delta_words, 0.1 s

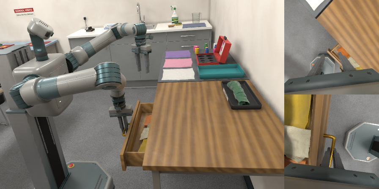R -169 775 1169, 6 100 -1, -99 6 12, 12. L -36 494 1438, 0 100 1, 73 0 -68, 60. Base. Camera 1497, -4 42 91, 100 9 0

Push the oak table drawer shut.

R right 38 up 1 near 7 cw 1 tipright 1 close 12 L right 1
